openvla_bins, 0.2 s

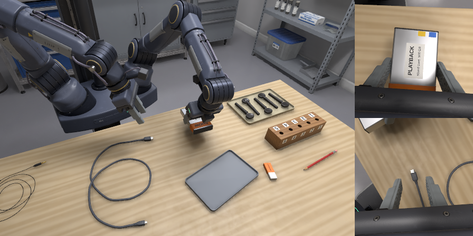R -119 -10 758, 37 67 64, -2 70 -71, 40. L 70 0 848, -20 34 92, 93 -23 28, 74. Camera 626, 2 -75 -66

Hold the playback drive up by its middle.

129 134 135 125 123 118 93 123 128 124 129 107 109 150
